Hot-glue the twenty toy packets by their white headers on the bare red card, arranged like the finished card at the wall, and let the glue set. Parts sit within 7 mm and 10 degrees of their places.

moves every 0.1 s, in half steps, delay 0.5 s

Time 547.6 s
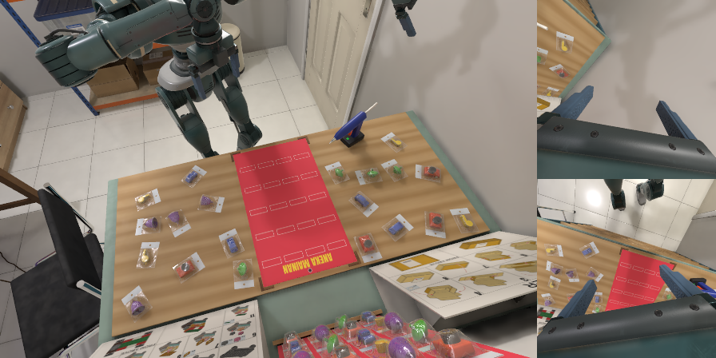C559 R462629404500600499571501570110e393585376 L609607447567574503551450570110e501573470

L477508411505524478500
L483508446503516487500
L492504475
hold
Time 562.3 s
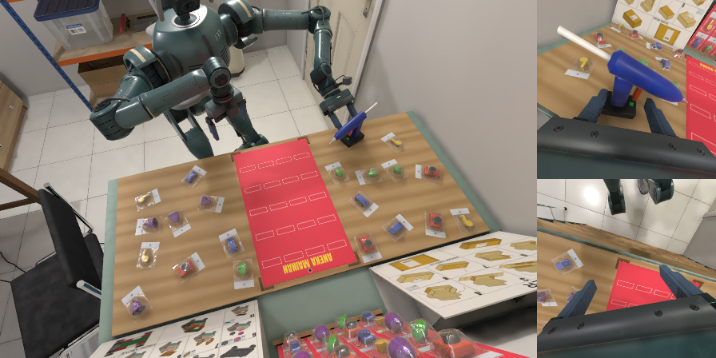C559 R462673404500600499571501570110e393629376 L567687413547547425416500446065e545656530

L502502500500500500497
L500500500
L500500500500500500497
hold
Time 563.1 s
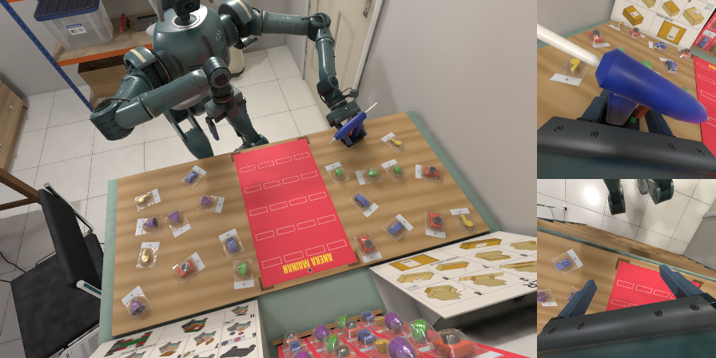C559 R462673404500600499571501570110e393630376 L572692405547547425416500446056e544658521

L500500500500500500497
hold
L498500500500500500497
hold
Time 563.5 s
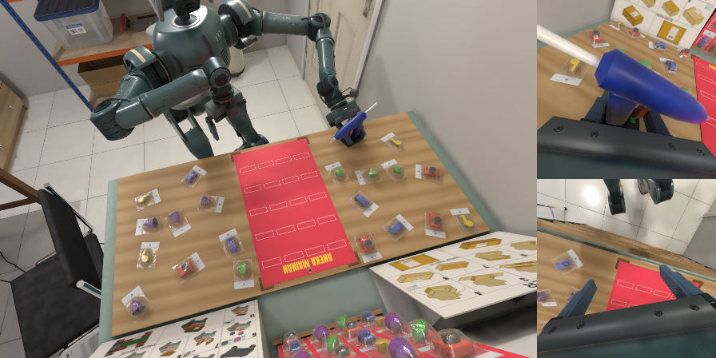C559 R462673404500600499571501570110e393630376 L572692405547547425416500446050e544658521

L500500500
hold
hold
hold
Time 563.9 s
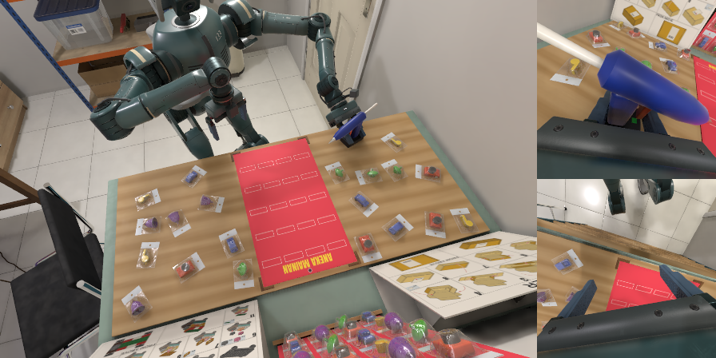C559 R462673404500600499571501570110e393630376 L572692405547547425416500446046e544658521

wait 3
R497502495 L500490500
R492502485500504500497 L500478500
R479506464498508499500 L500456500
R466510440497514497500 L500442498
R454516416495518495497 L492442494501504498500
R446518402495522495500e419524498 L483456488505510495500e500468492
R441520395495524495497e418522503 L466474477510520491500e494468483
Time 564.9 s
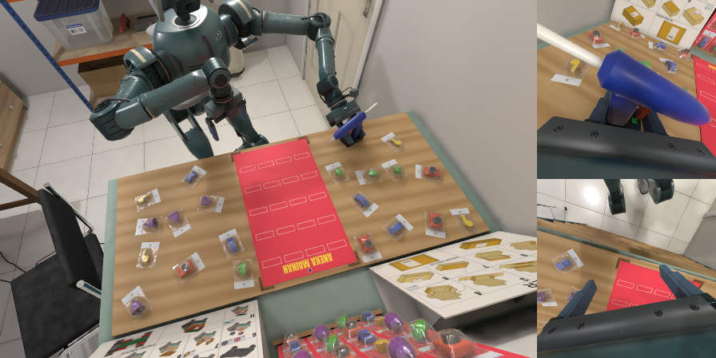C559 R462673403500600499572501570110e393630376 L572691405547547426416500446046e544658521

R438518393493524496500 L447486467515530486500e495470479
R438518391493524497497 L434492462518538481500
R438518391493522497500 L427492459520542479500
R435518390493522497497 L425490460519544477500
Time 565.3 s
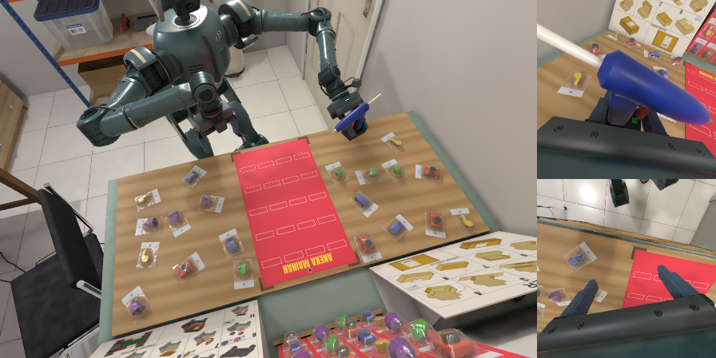C559 R454676388502600497579500561104e382634374 L571680405546547425415502448046e544653521

R433518390491524496500 L423490462519546477500
R433520390491524496497 L423490462515546476500
R433518390491524498500e474508510 L425490462510546473500e486476466
R433518390493524497497 L427490461506546472500
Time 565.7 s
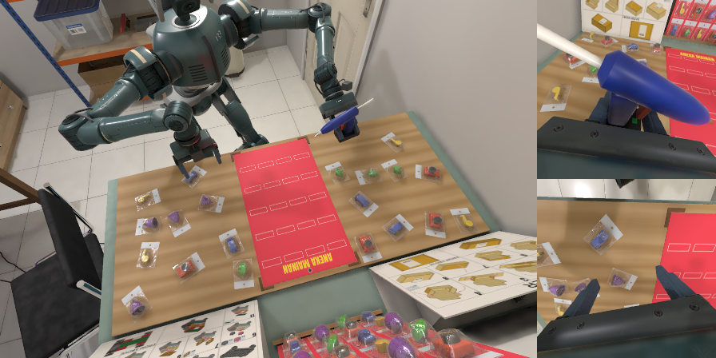C559 R440680365504600492589500546098e366639376 L559677398534552422406517471046e543647516

R431516389491524498500 L427486459501546471500
R429518389491524498497 L425488460498546472500
R432518393491522498500 L425488460496546472500
R439514405492520500497 L425488460491544471500
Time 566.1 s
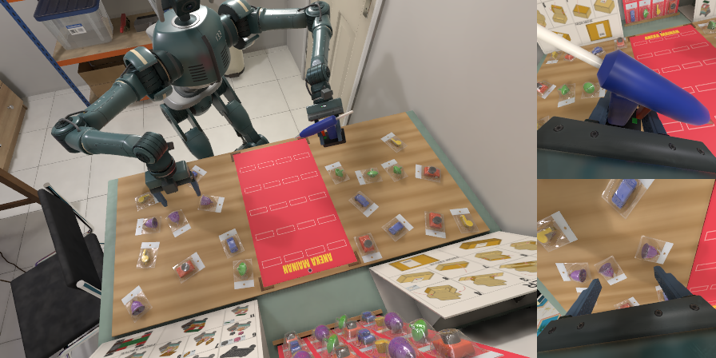C559 R426684341504599486595500530092e356644378 L542676389517558420407536506046e541641508

R449512423494516499500 L425488458487544472500
R470506451496510499497 L425486458482544473500e486516464
R488502474496506499500 L423486458477544472500e484518465
R498500490498502500497e504494499 L422490463477542472500e484530465
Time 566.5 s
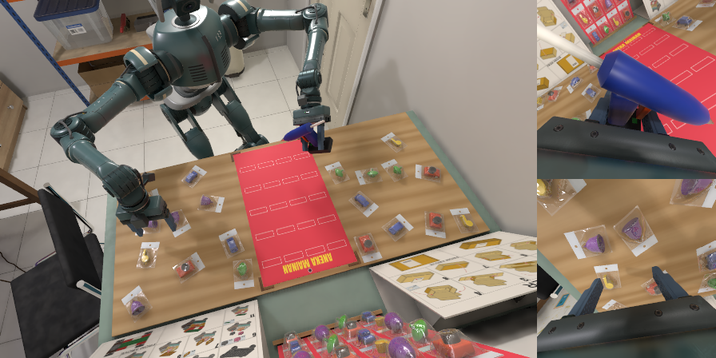C559 R410688317503598480599500512086e354646379 L526674381501556417425555536046e538639501

L425498468478538476500e486544468
R502498500498500500497 L439514475479532480500e488548474
L453534484484524485500
R500500500500500500497 L471540490491514490500
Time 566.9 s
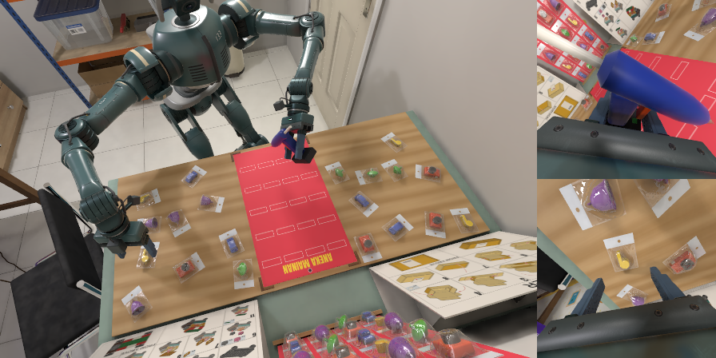C559 R400690303501597477600500502080e357647377 L509671371484549414453573550046e535642493

L487536497
R500498502500500500497 L496524501
L499512502
R500500500500500500497
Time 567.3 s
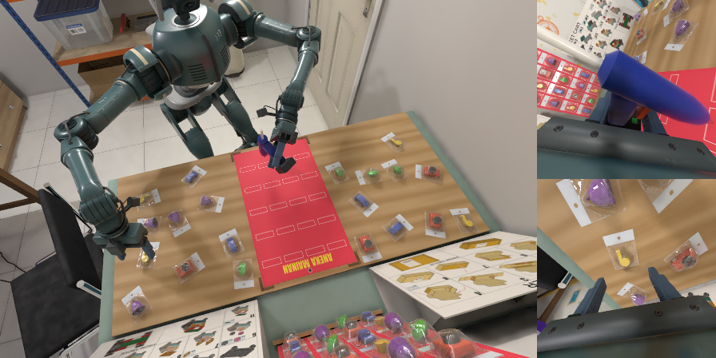C559 R400690302500597476600500502074e357646377 L495673365469539413479586546046e531650486

hold
R500500500500500500497
hold
R500500500500500500497
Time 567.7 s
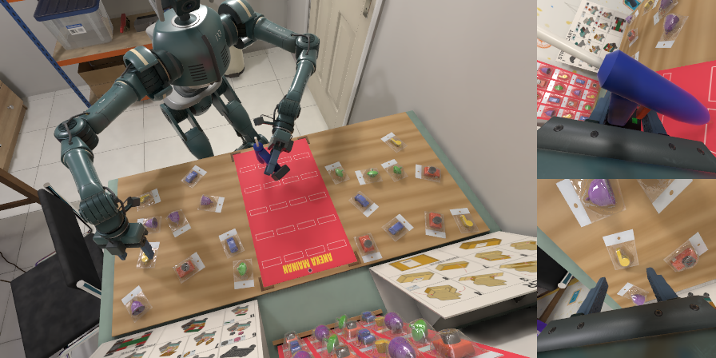C559 R400690302500597476600500502068e357646377 L492679364466538414484588545046e530656484

hold
R500500500500500500497
L500498500
R500500500500500500489 L500498500500502500490
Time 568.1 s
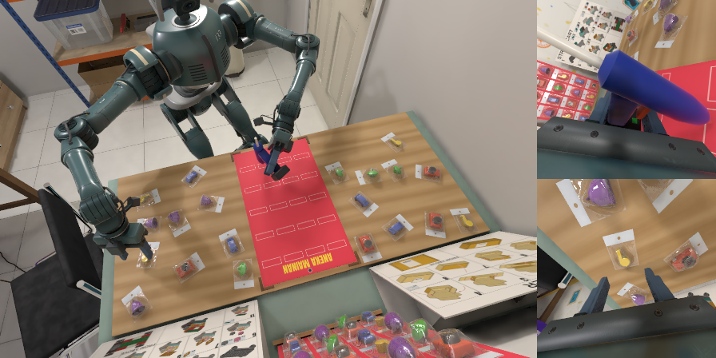C559 R400690302500597476600500502062e357646377 L492680364466538414484588545046e530656484

R500502500 L500498500500502500490
R500506500 L502498501500500500490
R500518500501498498500 L503496503500500500490
R500534502 L503496503500500500490
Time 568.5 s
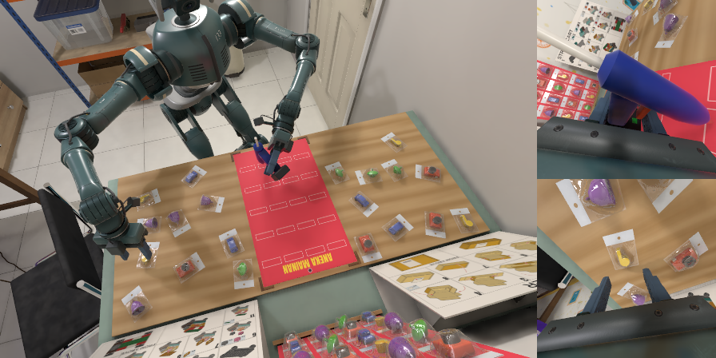C559 R400690302500597476600500502056e357646377 L492679364466538414484588545046e530656484

R498544500500500500500 L507500503500500500490
R498546500498502500491 L517500504500500500490
R500536500 L524500507500500500490
R500522500500500500500 L520498506
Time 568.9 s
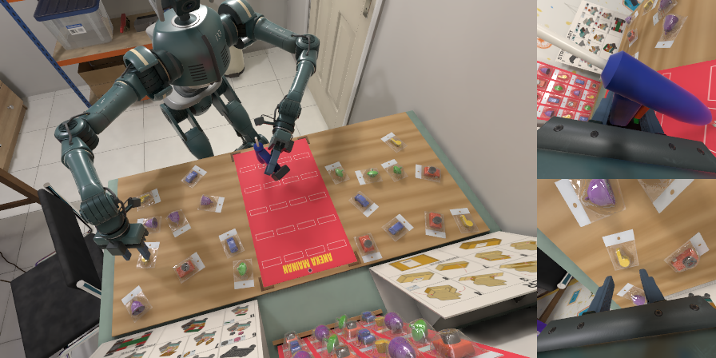C559 R400691302500597476600500502045e357646377 L492679364466538414484588545040e530657484

R500510500 L511500504
hold
L502498501
hold
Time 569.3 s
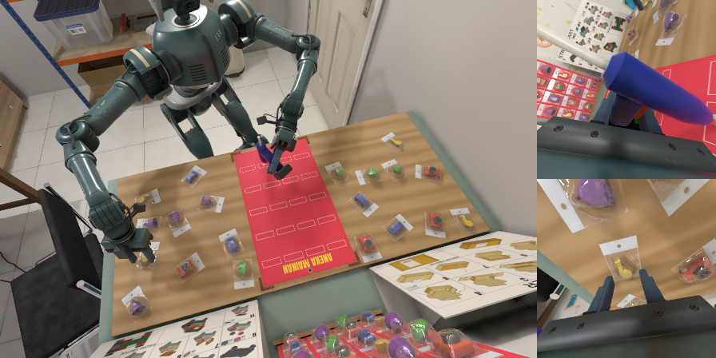C559 R400701302501597476600500502040e356648377 L495679365466538414484588545038e531658485

R500500500500500500497 L500498500500500500508
L500492500
L500482500
R500498500500500500497 L500466500500500500508
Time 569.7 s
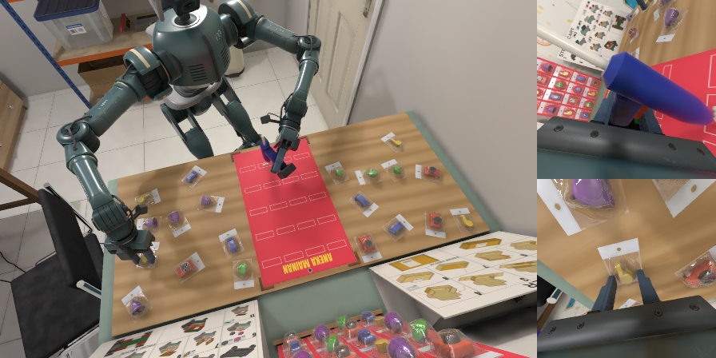C559 R400703302501597476600500502036e356649377 L497679366466538414484588545038e532659486

L500450500
R500500500500500500497 L500452500500500500508
L500466500
L500484500500500500508
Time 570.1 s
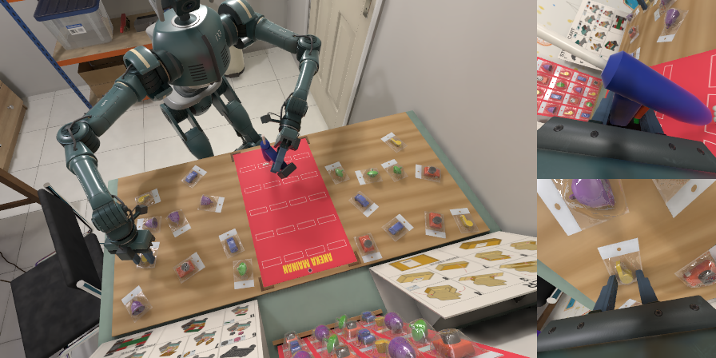C559 R400703302501597476600500502033e356649377 L497678366466538414484588545040e532659486

hold
R500498500500500500497
hold
hold
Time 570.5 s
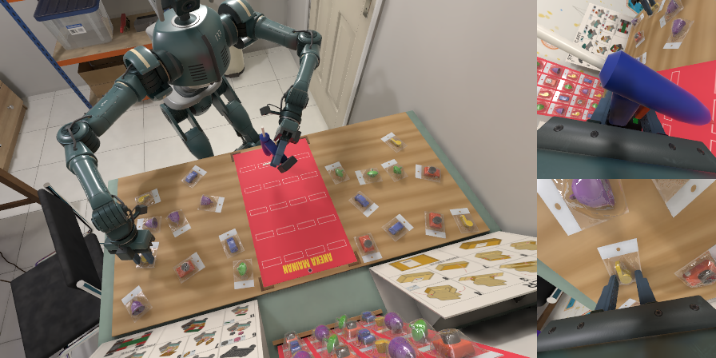C559 R400703302501597476600500502029e356649377 L497669366466538414485588545043e532654486

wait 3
R500492502 L504498501500498500500
R500478502 L511498504
R500458500 L530498507500494500500
R500444502 L550500513500490500500
R506452509500508500500 L568498519500486500500
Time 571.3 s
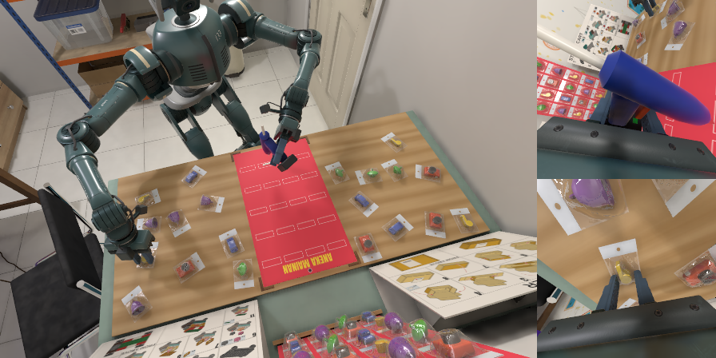C559 R400703302501597476600500502027e356649377 L497668366466538414485588545044e532653486

R513470520500520500500 L581500522500484500500
R523488536502540500500 L585500523502484500500
R533498554502556501500 L581500522502484500500
R543500570502566501500 L564498520500486500500
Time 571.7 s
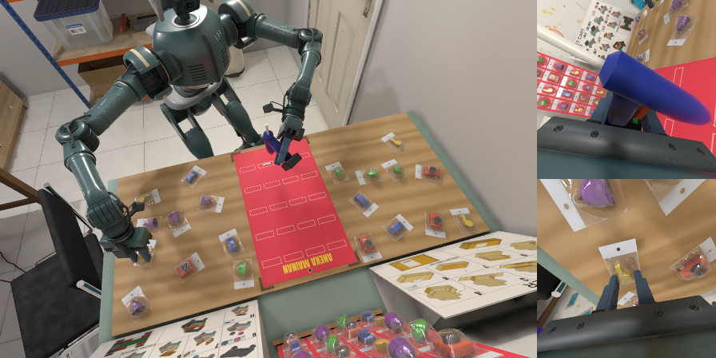C559 R400696302501597476600500502027e356648377 L502668367469538413483588544044e533653487

R547500579500574502500 L546500514500490500500
R550500585500576500500 L525500509
R554502590502576500500e529490491 L509498504
R555500594504578499500e535486490 L502498501e498494500
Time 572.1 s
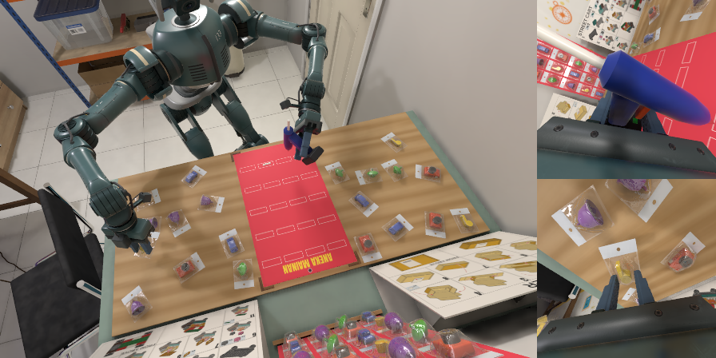C559 R404691308496597477598499480027e357646377 L519668371479538410478588542044e537653494

R560498597502578501500e541486490
R566500598502576501500
R570500599502578500500
R575500602502578500500
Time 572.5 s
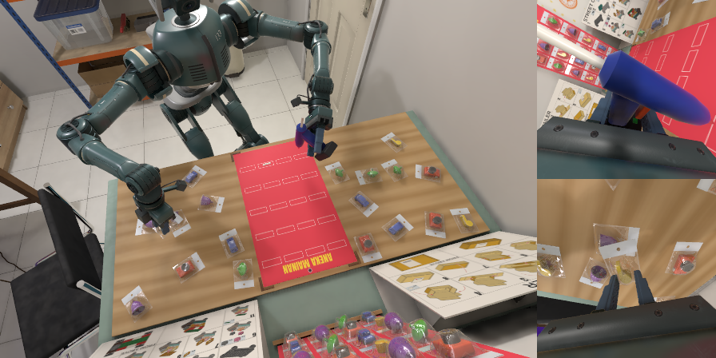C559 R414691325484597481574499433027e359646376 L527668374484538409476588541044e539652499

R579500603502576501500e560484494
R585498601500576502500e567472499
R589498600500578500500e568480501
R593500600502578500500e573488504
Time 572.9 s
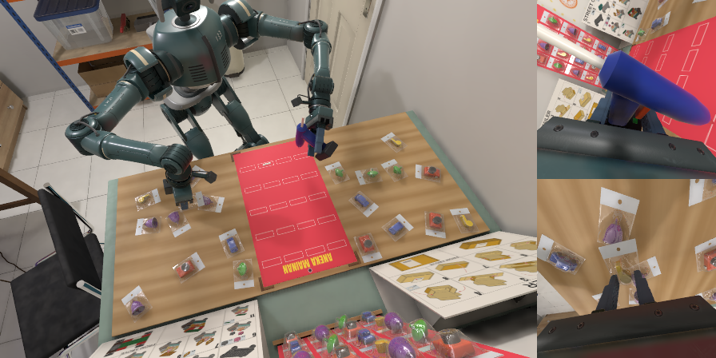C559 R428691346477597493526500403027e368643374 L527668374484538409476588541044e539652499

R598500596502578500500
R604498593500578500500
R605498589500576500500
R599500580502570500500
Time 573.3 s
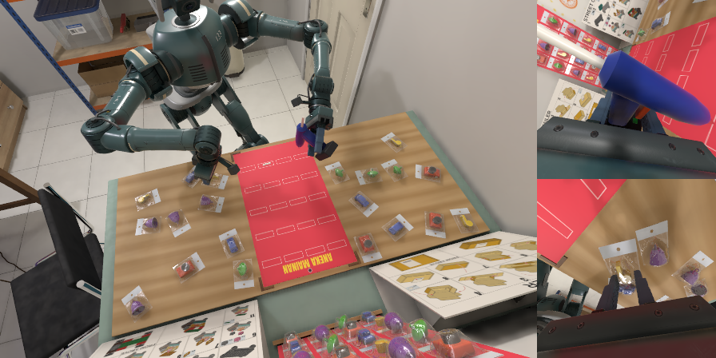C559 R446690369476597507470499405027e382639373 L527668374484538409476588541044e539652499

R590500567502562500500
R564500545500544500500
R538500524500526500500
R516500509500514498500
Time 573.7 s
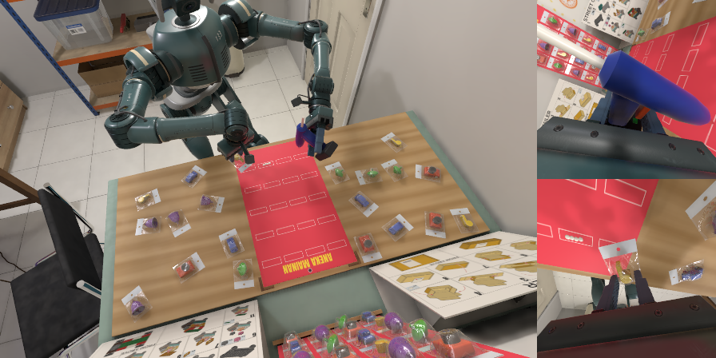C559 R467690389484597518423499436027e398637375 L527668374484538409476588541044e539652499

R505500503
hold
hold
hold
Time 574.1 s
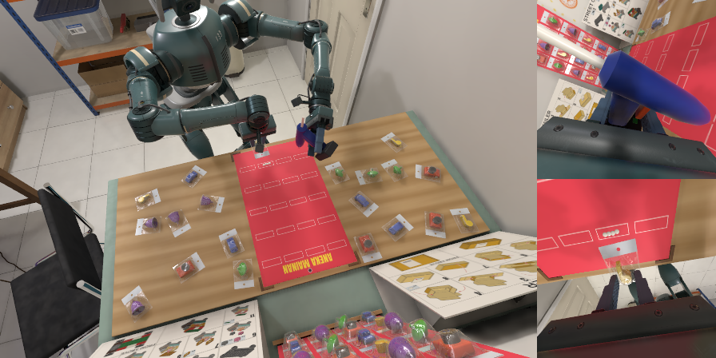C559 R484691402492597523404499471027e413636379 L527668374484538409476588541044e539652499

R502500491
R505502485
R507514484
R505528487500502500500
R502538491
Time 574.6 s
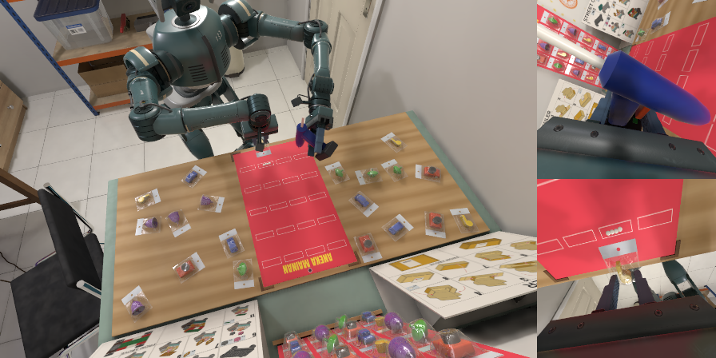C559 R485691403494597523403500475027e414636379 L527668374484538409476588541044e539652499

R501542496
R500538500
R500532502
R500518500
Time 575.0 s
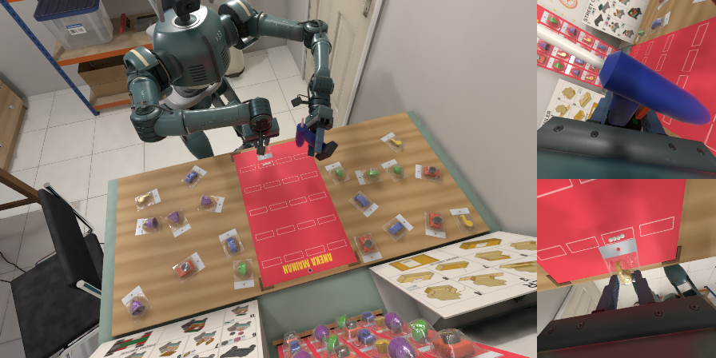C559 R486693400494597523403500475027e414637379 L527668374484538409476588541044e539652499

R500508500
hold
R500502500500500500515
hold
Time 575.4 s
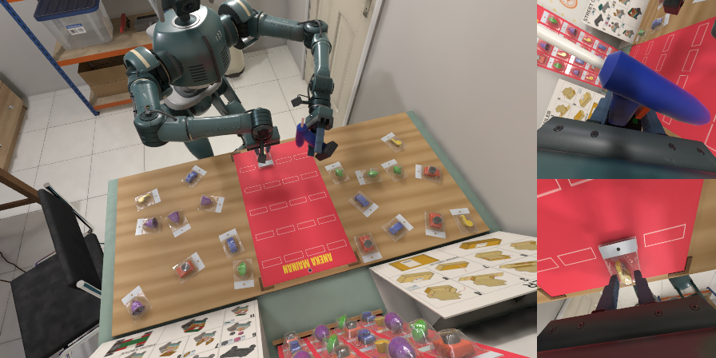C559 R487701399494597523403500475027e415641379 L527668374484538409476588541044e539652499

hold
hold
hold
hold
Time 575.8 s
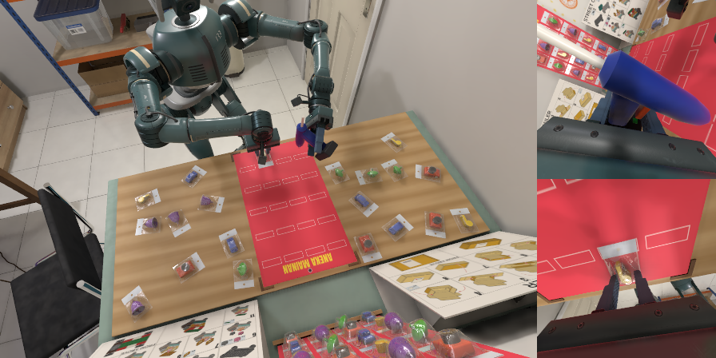C559 R487702399494597523403500475028e415642378 L527668374484538409476588541044e539652499

R500490500 L504500501
R500478500e503482503 L508504500498500500500
R500458500 L508516500
R496444499500498500500 L504528501
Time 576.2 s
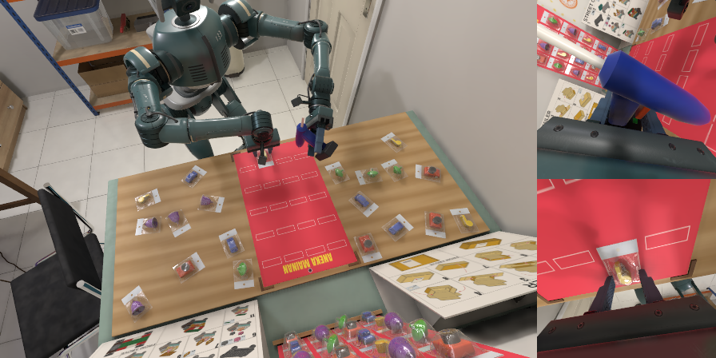C559 R487703399494597523403500475042e415642378 L527668374484538409476588541044e539652499

R482452494500488500500 L500540502
R464472488498474499507 L500544502
R436488474495452497500 L500536500
R412496459493430496500 L500520500
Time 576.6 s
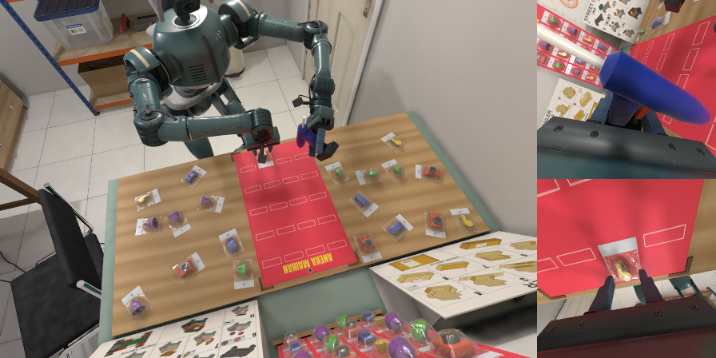C559 R487700399494597523403500475042e415641379 L528669374484537408476588540044e539653499

R398500450492416494500 L498508500
R395502446492408494500
R401502447492404492500e409506488 L500500500
R410500449494404491500e402508494
